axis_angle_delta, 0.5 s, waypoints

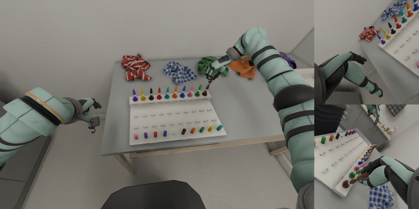R 584 -350 157, 0 0 -100, 4 100 0, 8, tips 12 29 105, 20 50 105, 5 51 105. L 400 169 177, 0 0 -100, -100 0 0, 81, tips 13 10 103, 18 -89 104, 3 -90 105. Base. Camera 152 -11 540, 61 -9 -79, -13 -99 2

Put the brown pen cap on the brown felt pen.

right position: -0.2 -0.2 -2.1; gripper: 0.7; thumb: 0.0 0.0 0.0; index: 0.0 0.0 0.0
left position: 0.0 0.0 0.0
base: 0.0 0.0 0.0
